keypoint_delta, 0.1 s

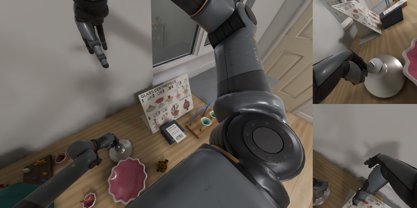R -175 146 332, 0 100 0, -56 0 83, 96, tips 17 -13 122, 29 106 123, 6 107 125, -18 107 121. L -261 671 258, 6 100 6, -47 8 -88, 0, tips 19 -49 117, 25 -58 124, 6 -50 120, -13 -42 58. Base. Head -34 48. Camera 716, 0 74 67, 100 0 0

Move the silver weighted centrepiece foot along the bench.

R500500500 L500502498497500493504499507t498517505i500496501m500490504r500501506 B500500500
